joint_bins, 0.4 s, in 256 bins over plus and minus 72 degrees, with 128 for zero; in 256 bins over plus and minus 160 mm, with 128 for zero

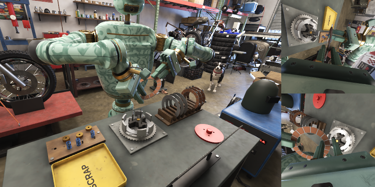R joints 94 36 -82 86 -90 89 -23, 519 -88 1059, -12 57 -81, 66 -57 -50, 27. L joints 86 40 -72 114 -104 57 69, 469 -5 1113, 18 -80 -58, 12 -57 82, 20. Torso joints 331. Base. Camera 951 -299 1304, -81 39 -43, 40 91 6

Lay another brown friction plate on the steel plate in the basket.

129 127 126 128 126 129 129 0 134 137 130 131 136 140 120 45 128 128 128 128
